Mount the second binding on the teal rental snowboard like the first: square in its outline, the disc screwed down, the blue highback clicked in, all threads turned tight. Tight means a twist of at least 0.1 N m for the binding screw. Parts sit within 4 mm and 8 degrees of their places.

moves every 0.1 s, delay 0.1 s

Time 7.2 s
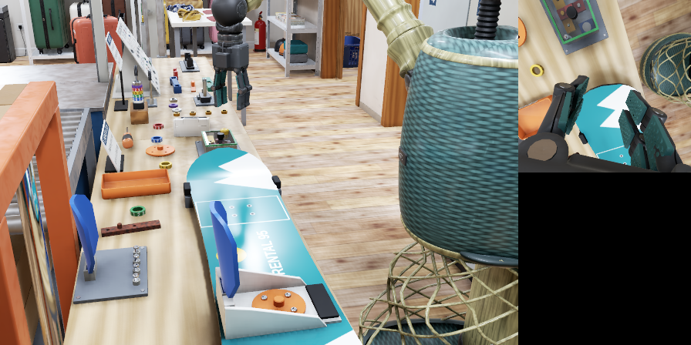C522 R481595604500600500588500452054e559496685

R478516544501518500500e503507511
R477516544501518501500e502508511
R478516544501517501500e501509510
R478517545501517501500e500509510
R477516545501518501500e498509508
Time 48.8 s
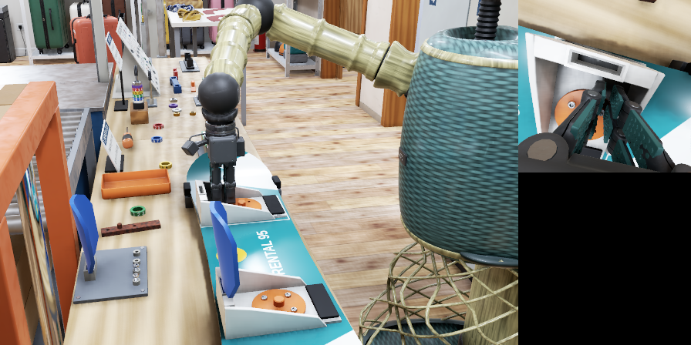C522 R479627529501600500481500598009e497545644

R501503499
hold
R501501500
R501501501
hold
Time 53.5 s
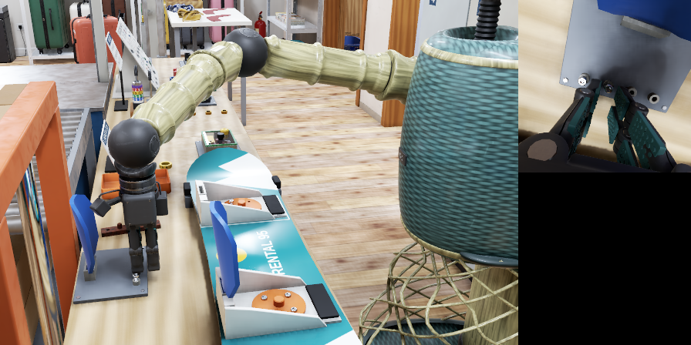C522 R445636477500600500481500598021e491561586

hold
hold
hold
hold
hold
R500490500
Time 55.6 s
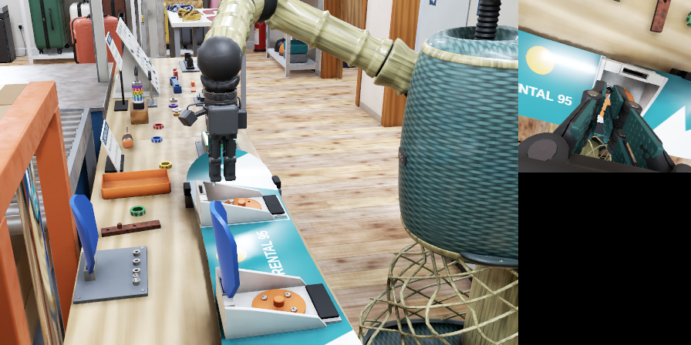C522 R484608518499600499481500598009e499535636

R532518534
R529521531
R522523523
R514522514
R507520506
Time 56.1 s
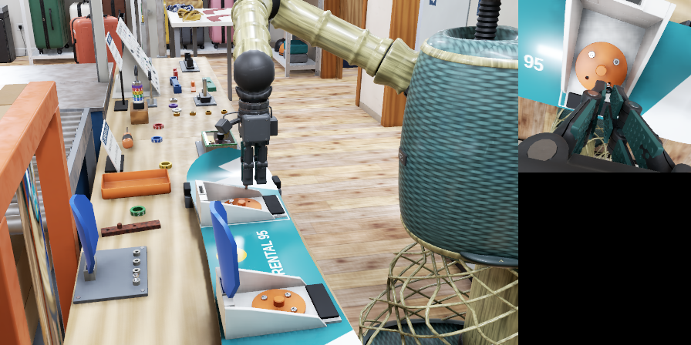C522 R497618531500600499482500598009e502536648

R502518502
R500511500
hold
hold
hold
R500502500
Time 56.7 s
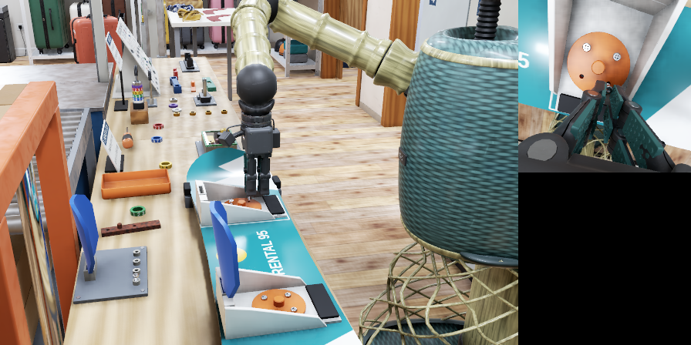C522 R498624532500600500481500598009e501539649

R500504500
R500505500
R500504500
hold
hold
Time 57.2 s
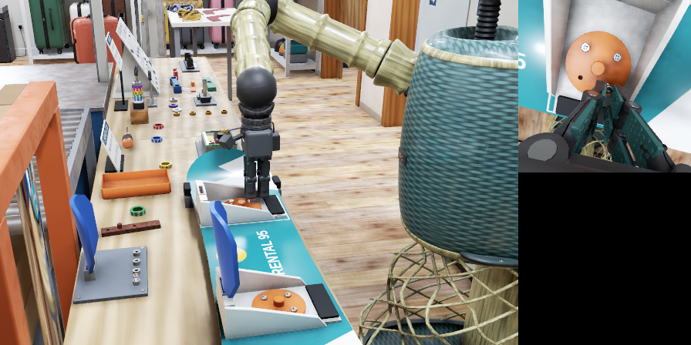C522 R498626532500600500481500598009e500540649

hold
R500503500
R500505499
R501505499
R501504500
R500503500
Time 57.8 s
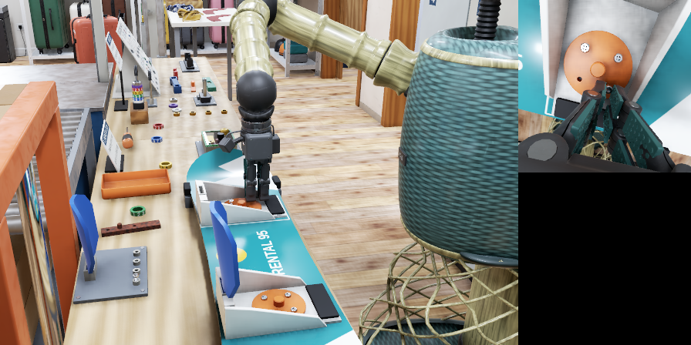C522 R498628532500600500481500598009e500541648

hold
hold
hold
R500500500500500500510
R500499500500500500509
hold
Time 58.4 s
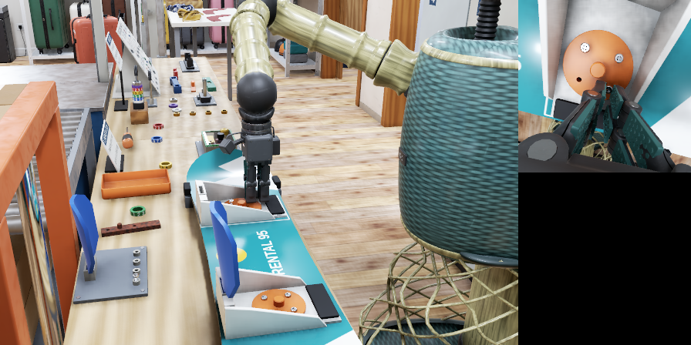C522 R498628532500600500481500598009e500541648

hold
hold
hold
R500490499
R499479498500500500503
R494473493
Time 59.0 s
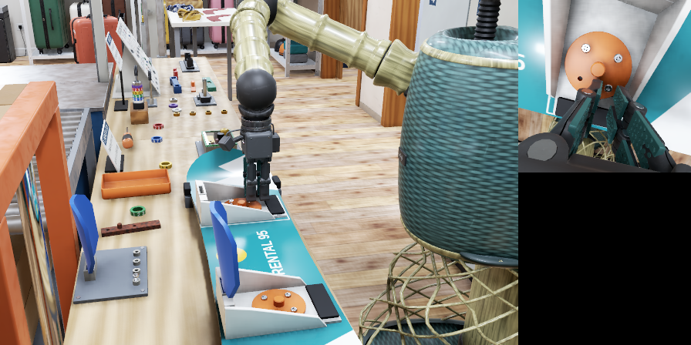C522 R498623532500600500481500598021e501539649

R488473485
R480475474
R474476467
R472481463
R470486462
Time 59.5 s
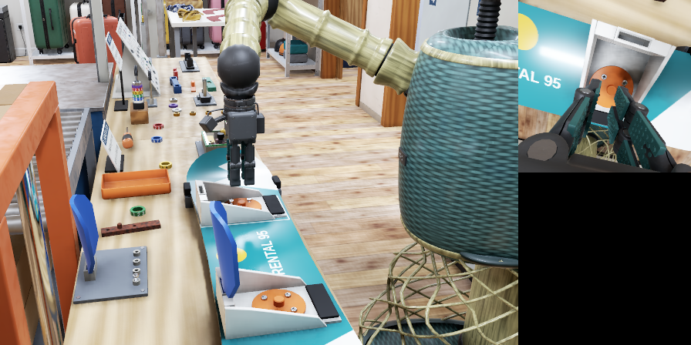C522 R487610518500600500481500598021e499535636

R469492461
R468497460
R468500459
R468501459
R469504460
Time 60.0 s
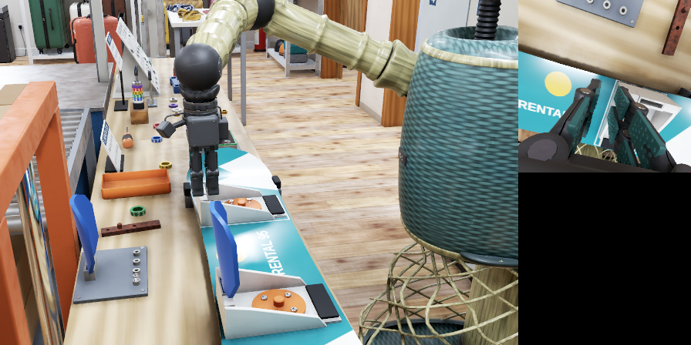C522 R471608498501600500481500598021e496537617

R469508460
R471518463
R473527467
R475534470
R478537472
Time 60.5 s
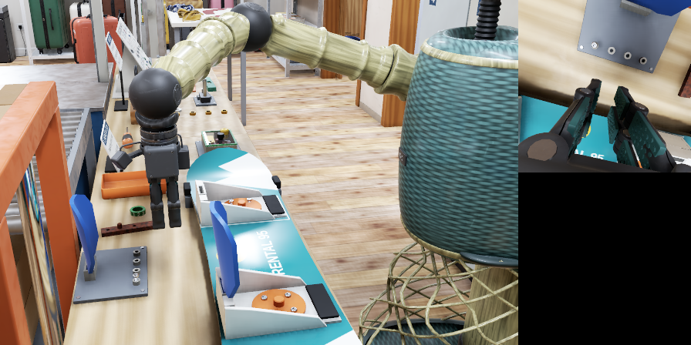C522 R453618477501600500481500598021e493550589

R482534477
R486528482
R491522489
R496518495
R499515499
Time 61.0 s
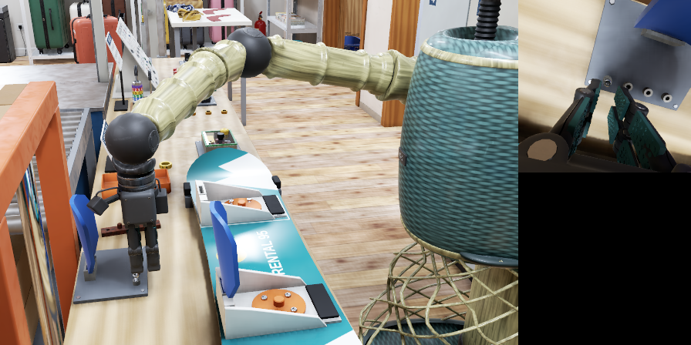C522 R447632469500600500481500598021e493560578

R500513500
R500508500
hold
hold
hold
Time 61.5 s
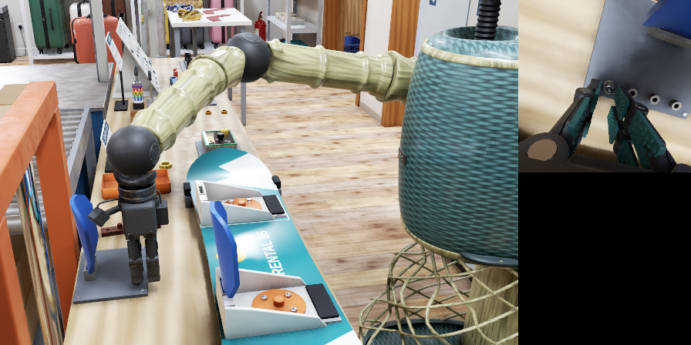C522 R447636469500600500481500598021e493562578

hold
hold
R500499500500500500478
hold
hold
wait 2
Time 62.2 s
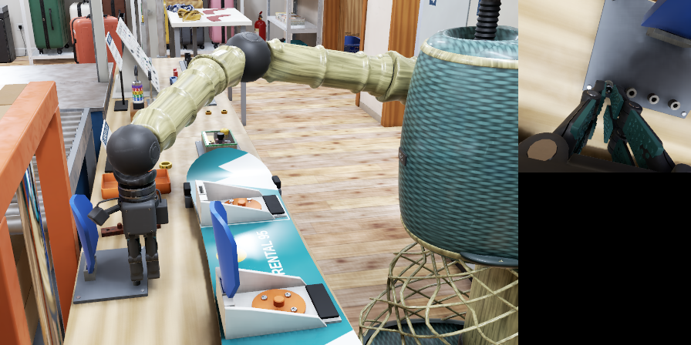C522 R446636469500600500481500598009e493562578

hold
R500489501
R502478502
R508471508
R514470514
R520466521
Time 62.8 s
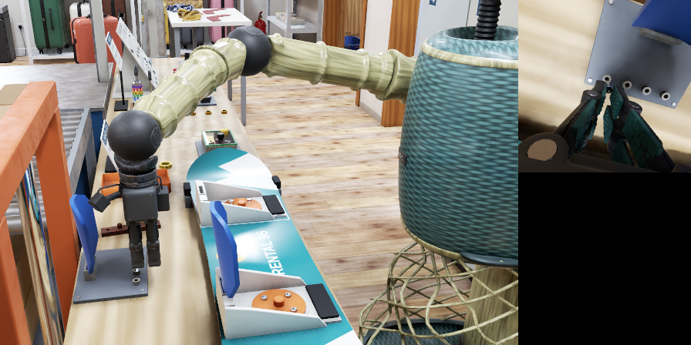C522 R449626471499600500481500598009e493555583

R526464527e502469534
R532467532
R535475535
R537487538
R538495540
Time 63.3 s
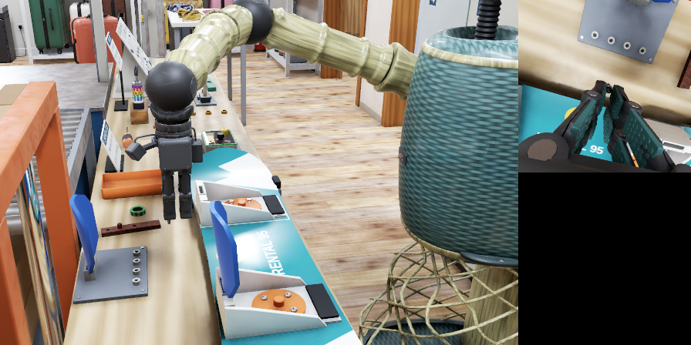C522 R465610487499600499481501598009e494540606

R539499540
R539500540
R539500540
R539501539
R538507538
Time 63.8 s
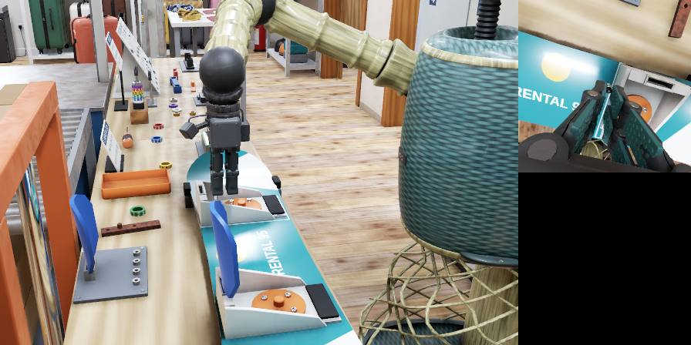C522 R486610508499600499481501598009e498535629

R534514535501500499500
R525521526
R515525515
R507525506
R503520502
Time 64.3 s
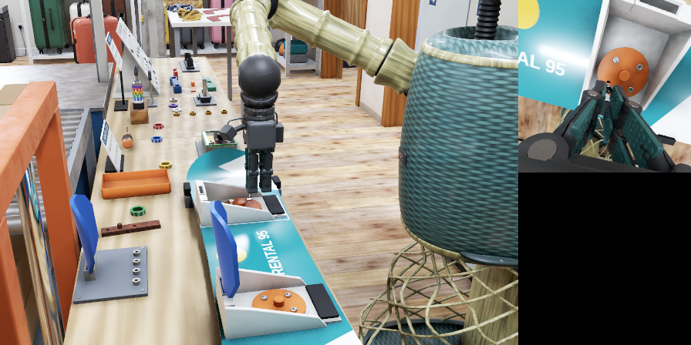C522 R500618522499600500481500598009e499536639

R501511500
hold
R500500500
hold
hold
R500502500
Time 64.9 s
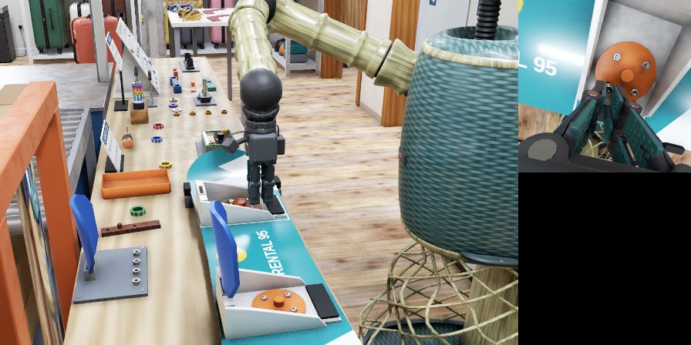C522 R500624522500600500481500598009e498538639

R500504500
R500505500
R500504500
hold
hold
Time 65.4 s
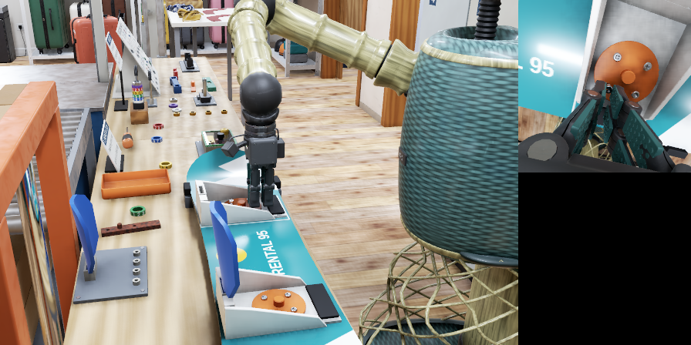C522 R500626522500600500481500598009e498539639

hold
R500502500
R500505499
R500506499
R500505500
hold
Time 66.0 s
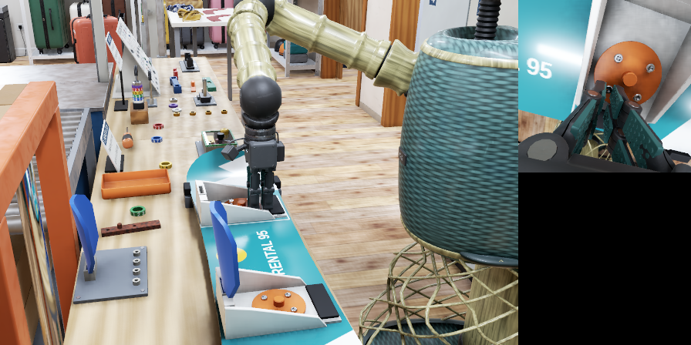C522 R500628522500600500481500598009e497540638

hold
R500501500
R500500500500500500510
R500500500500500500508
hold
hold
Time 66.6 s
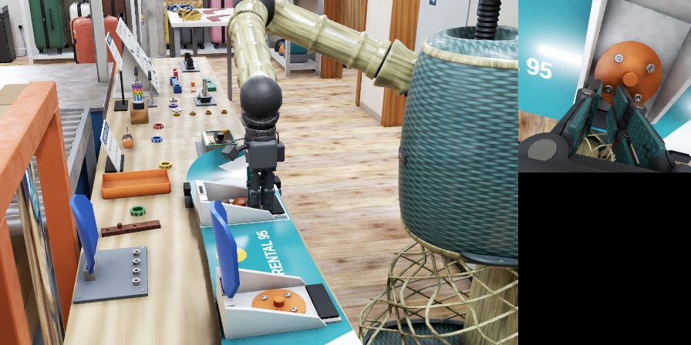C522 R500628522500600500481500598017e497540638

hold
hold
R500488500
R499477501500502500534
R494473508500508500500
R489475516500515500500
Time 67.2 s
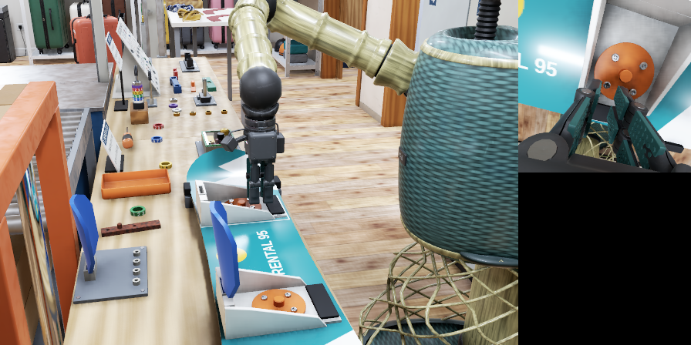C522 R499620524500600500486500599041e500536641

R481477524500523500500
R477478530500529500500
R475479533501532500500
R474479533501533500500
R473479533500533500500
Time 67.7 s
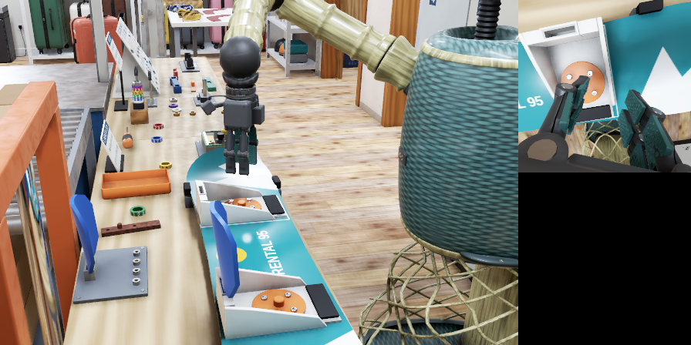C522 R487608540500600500539500592051e508528655

R474480534500533500500
R474482535501533500500
R473485534501532500500
R472489535501532500500
R472492536501533501500
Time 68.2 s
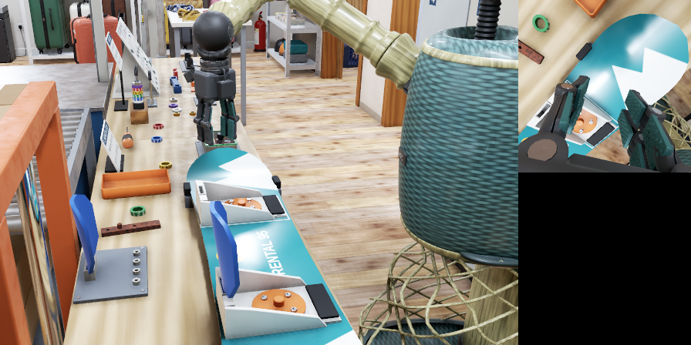C522 R472599559501600500586500552051e518523668

R471495537501533501500
R471497537501533500500
R471499537500532500500
R471500537500532501500
R472499537501532501500
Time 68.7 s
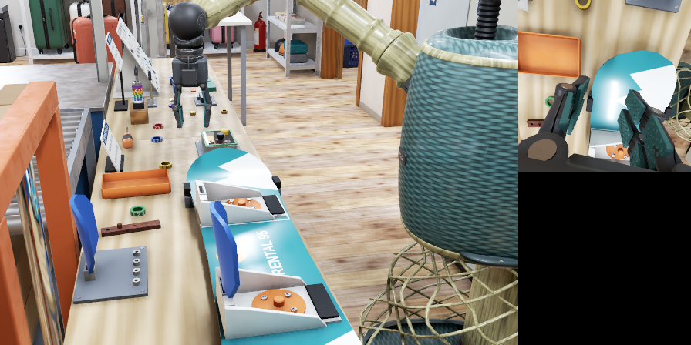C522 R458598578501600499600499498051e523522676

R471499537501533501500
R471500537501533500500
R471500538501533500500
R471500537501532501500
R472499536501532501500
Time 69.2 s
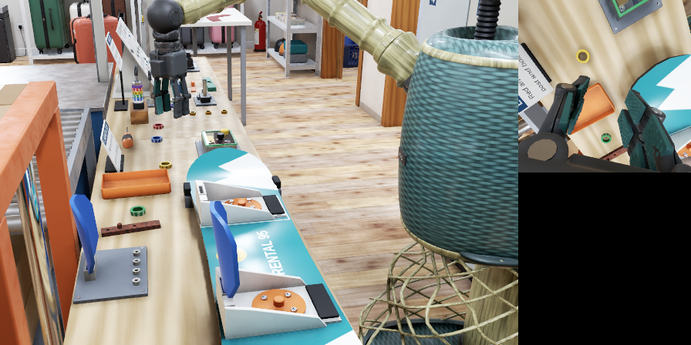C522 R441598601500600500575499434051e527522681

R472499537501532501500
R471500538501533501500
R471500538501533500500
R471500537500532500500
R471500536500532501500
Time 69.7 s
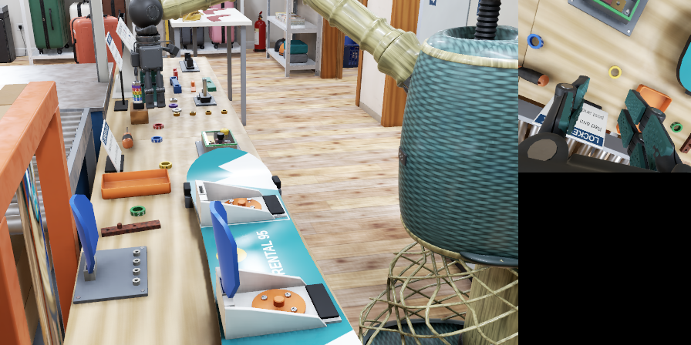C522 R425598622501600499522499402051e527523682

R471501536501533501500
R472503535501533501500
R474508532501532501500
R477514530501532500500
R479520527501533500500
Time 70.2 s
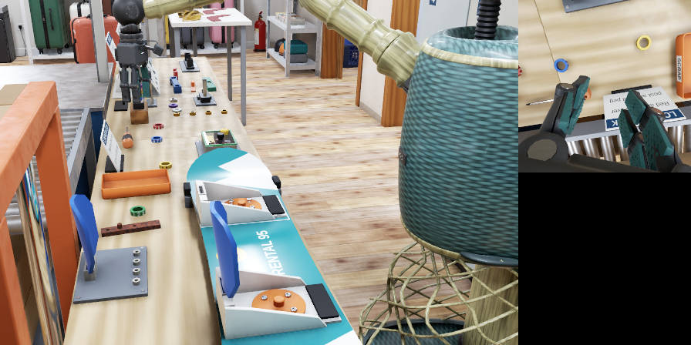C522 R410601642501600499461500408051e523526679

R481527524501533501500
R483533521501532501500
R485537518501532501500
R487541516501532500500
R489538514501529500500
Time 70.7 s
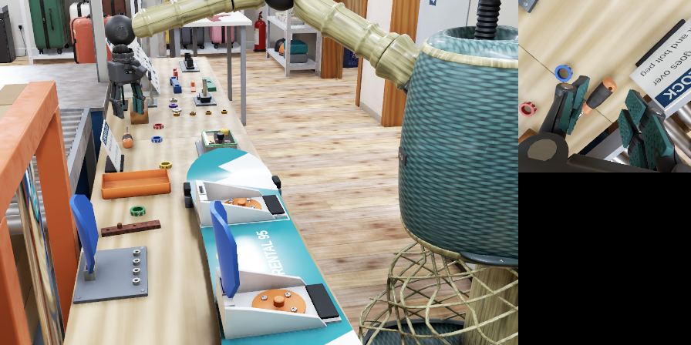C522 R402617653500600500418500443051e517532676

R490533512500526501500
R493524509500519501500
R496515505501512500500
R498506502501506500500
R500501500
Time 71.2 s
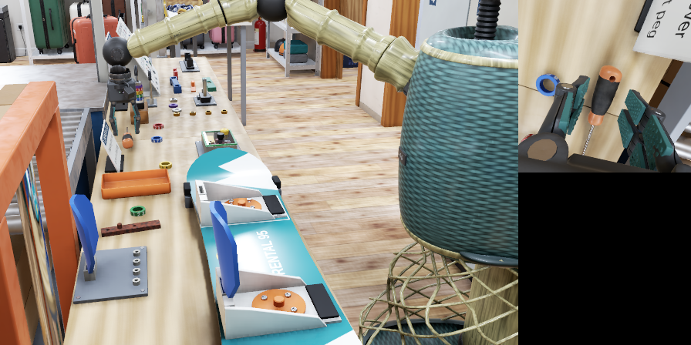C522 R398632658501600500402501478051e512540673

R501499500
hold
R500500499
R501505501
R501511504
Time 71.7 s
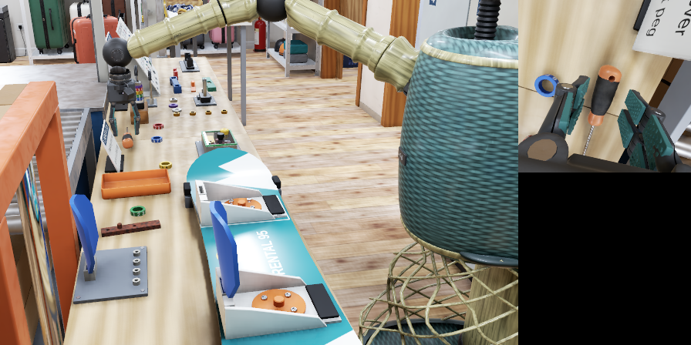C522 R398632658500600500402500478051e512540674

R501515504
R500515501
R501513499
R500510499
R500506500
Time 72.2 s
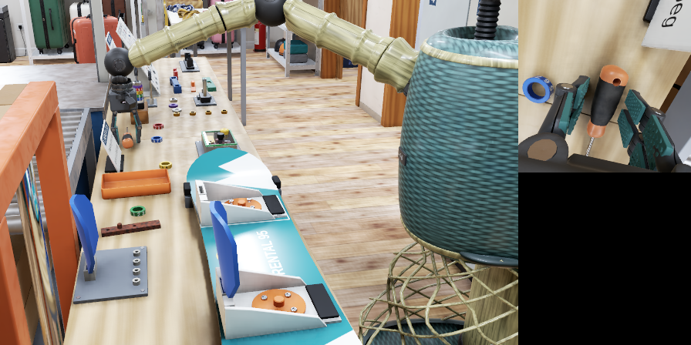C522 R398640659500600500403500478051e510544674

hold
hold
R501499499500500500477
hold
hold
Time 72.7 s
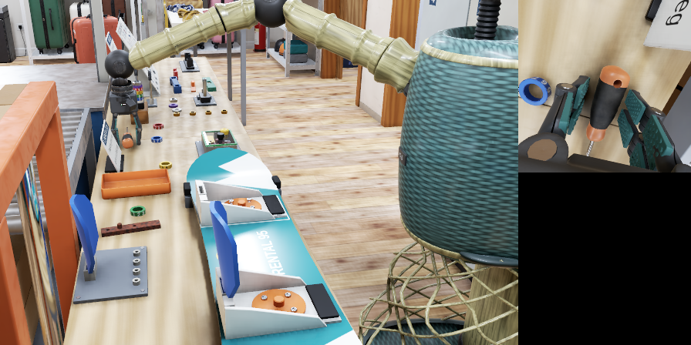C522 R398641659500600500403500478038e510544674

R500499500
hold
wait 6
R501487499
R501475498500499500500
R502466495499496500500
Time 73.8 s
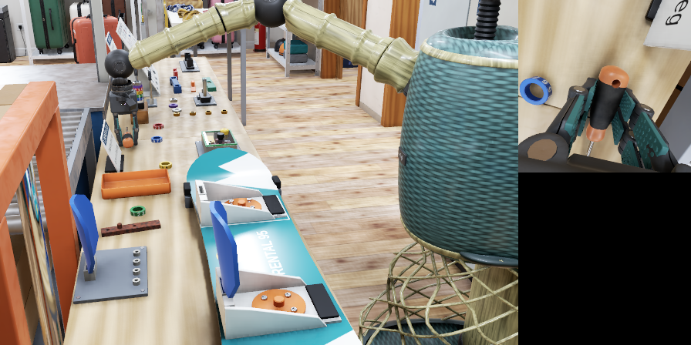C522 R398637659500600500403500478032e512542675

R505464492499493499500
R508461487498488499500
R510459482497484498500
R512459481497483498500
R511459480496482498500
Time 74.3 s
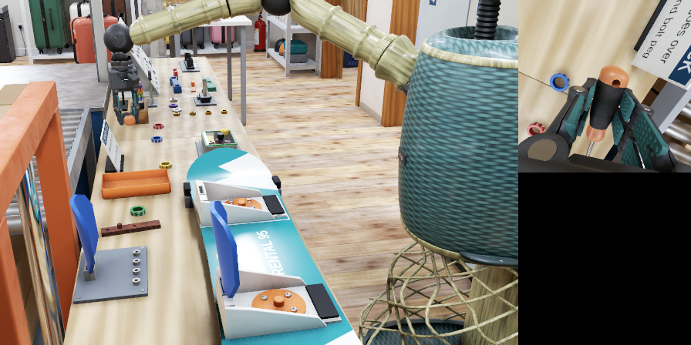C522 R402617653502600497409501458032e517533676

R512461480496482497500
R513464478497482497500
R514469474497482497500
R516474472498482497500
R518481469498482496500
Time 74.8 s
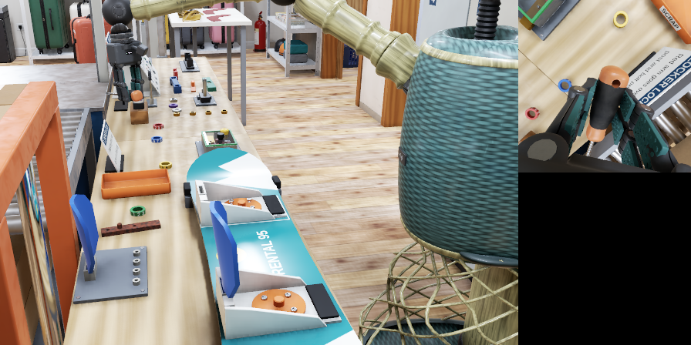C522 R408599642508599492427501432032e519528675

R520486467498482496500
R522492463498481496500
R523496461499482496500
R523499460499482495500
R524500460499482495500
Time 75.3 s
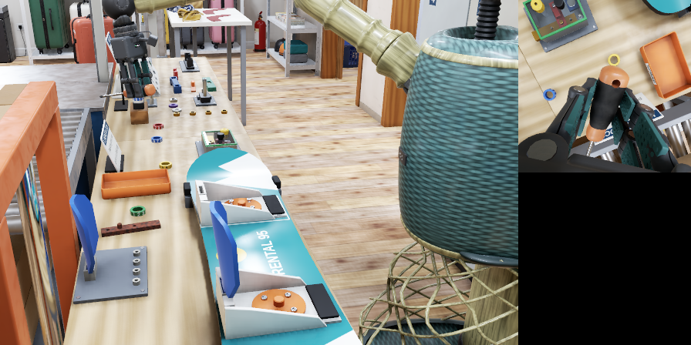C522 R420593621518598495458503410032e519523671

R524500460499482496500
R523499460499482496500
R524499459499482495500
R524500460499482495500
R524500460499482496500
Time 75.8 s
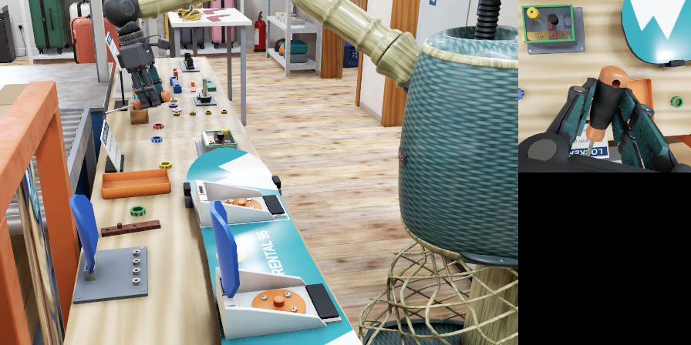C522 R432593601526597500488504401032e517521665

R523499461499482496500
R523499461499482496500
R523499460499482496500
R524499460500483496500
R524499460500483496500
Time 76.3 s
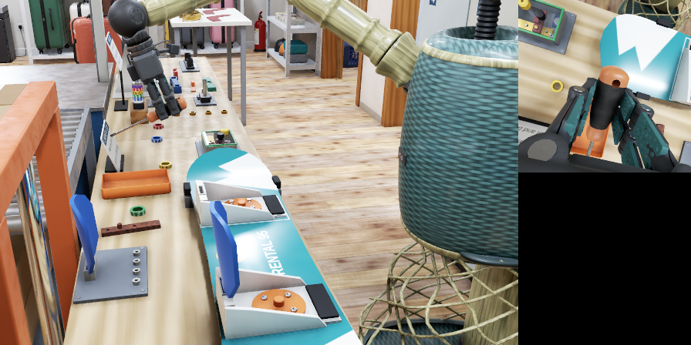C522 R446593577532594510526502404032e512519652

R523499460501482496500
R523500461501482496500
R524500460502482496500
R523499461502482497500
R523499461502482497500
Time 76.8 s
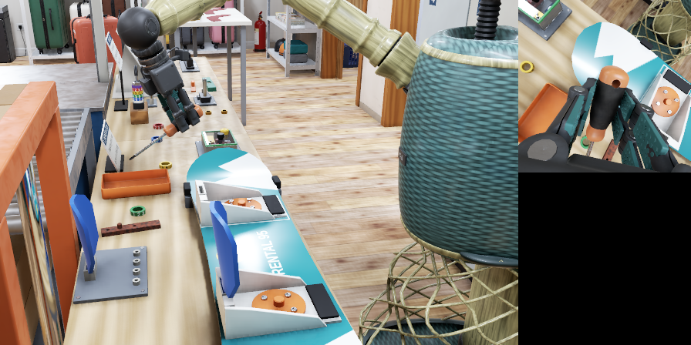C522 R458593555533591525558501418032e508518635

R523500460502482497500
R523500460503482497500
R523500460503482497500
R523501461502482497500
R523502462502482498500
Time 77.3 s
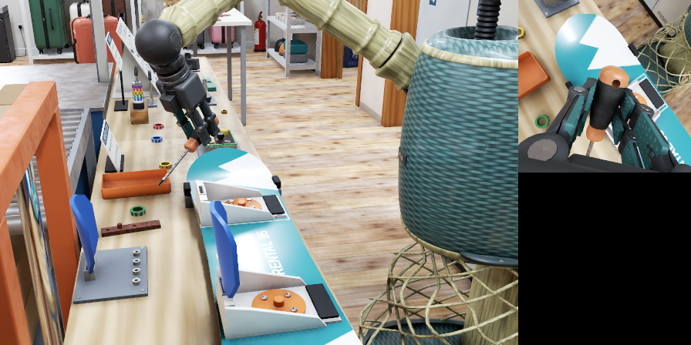C522 R471593533526588540582501443032e506517614

R523503461503483499500e508490455
R523503460504483499500e514484449
R524504460504482499500e512490452
R522505461503482499500e508499458
R521506462503482499500
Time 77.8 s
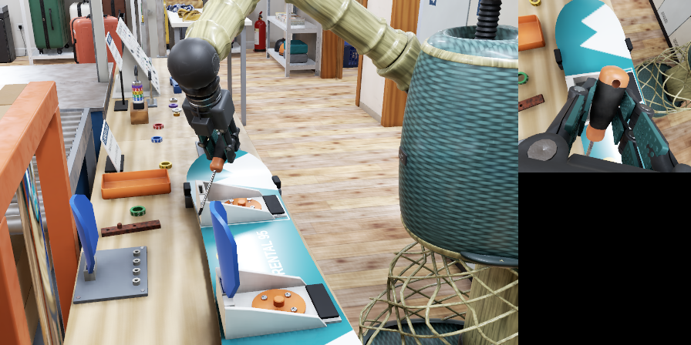C522 R483595512513584553597502474032e511513589

R522505461503482499500
R523505461504482500500
R523506462504482500500
R520506465503484500500
R517505469502487499500
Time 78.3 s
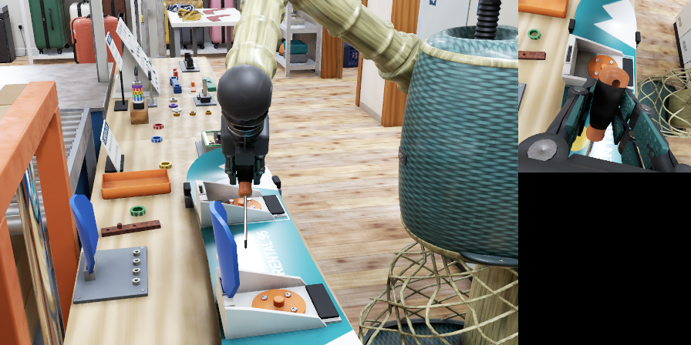C522 R494598492496580560600501505032e515515571

R511506476501492499500
R507508481500496500500e499514484
R504505484497498500500e495513492
R504499485494500499500e499503497
R504489483489500498500e503492504
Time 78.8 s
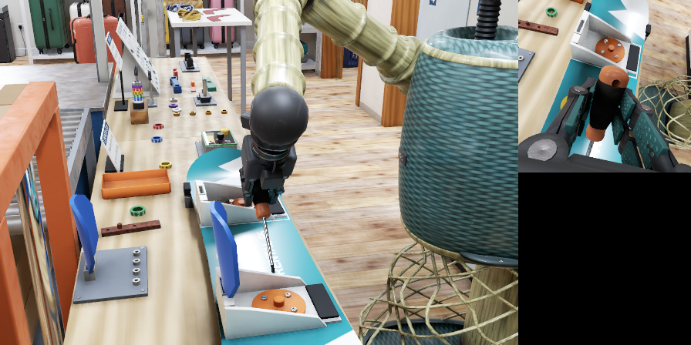C522 R499601478488580558598500519032e517520559

R505483480484500497500e501489512
R504481478482500496500e496494516
R504482477482500496500
R505485475482500496500
R506487473482500496500
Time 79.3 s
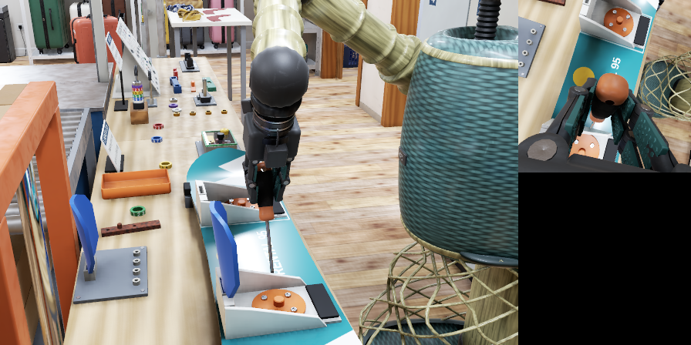C522 R501593468493593536598500519031e516518564

R506490472482500496500e485514512
R506492472482501496500e484517511
R505496476484501497500
R504498482488500498500
R502499491493500499500
